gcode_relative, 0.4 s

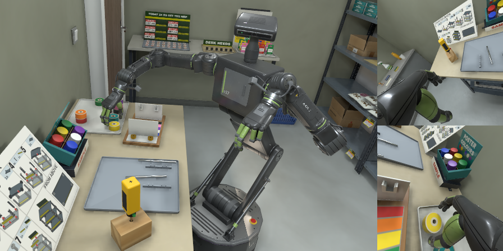R 536 -374 903, -1 1 -100, 99 17 -1, 73, tips 15 3 124, 24 91 125, 6 91 125, -10 40 66, -22 39 59. L 449 332 1123, 1 -1 -100, -100 0 -1, 74, tips 15 -2 124, 24 -91 125, 7 -91 125, -10 -40 66, -21 -39 59. Base. Camera 1201 772 1652, -63 -60 -50, -72 68 9

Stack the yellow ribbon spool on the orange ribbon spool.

T1 G91 G1 X-1.0 Y1.8 Z-16.7 A0.4 B-0.5 C-1.5 S60.5
T1 M100 (thumb) -0.1 6.3 0.0
T1 M100 (index) -0.2 -5.6 0.5
T1 M100 (middle) 0.0 -5.4 0.0
T2 G91 G1 X0.0 Y0.0 Z0.0 A0.0 B0.0 C0.0 S73.7
